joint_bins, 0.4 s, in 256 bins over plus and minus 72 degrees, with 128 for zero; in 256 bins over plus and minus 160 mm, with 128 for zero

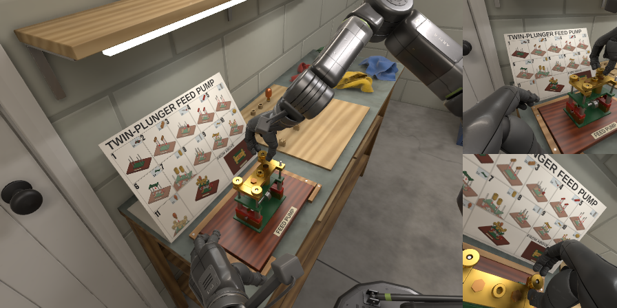R joints 134 28 -117 106 82 -83 107, 528 -140 164, 0 0 -100, 85 -53 0, 28, tips 15 26 124, 24 68 125, 7 68 125, -10 41 65, -22 39 59. L joints 82 60 -66 105 105 -45 20, 519 139 152, -13 -60 -79, -89 43 -18, 96, tips 15 12 123, 21 -106 124, 4 -106 125, -13 -107 122, -28 -104 102. Torso joints 193. Base. Camera 426 362 610, 26 -71 -65, -96 -28 -8

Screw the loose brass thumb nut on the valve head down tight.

122 152 133 131 135 169 40 74 128 128 128 128 128 128 128 128 128 128 127 129 128 128 128 128 128 128 128 128 128 128 255 128 128 128 128 128 128 128 128 128 128 128 128 128 128 128 128 128 128 128
